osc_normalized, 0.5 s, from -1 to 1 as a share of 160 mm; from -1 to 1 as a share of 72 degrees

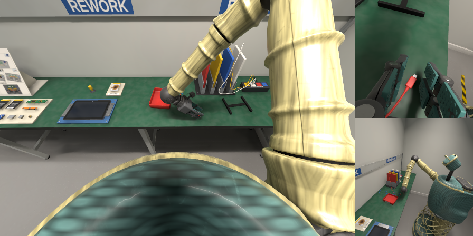R 570 -129 39, 4 -74 -67, -100 -5 -1, 32. Base. Camera 123 0 608, 58 0 -81, 0 -100 0

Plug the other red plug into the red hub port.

[-0.006, 0.068, 0.054, -0.240, -0.007, -0.001, 0.44, 0.000, 0.000, 0.000]
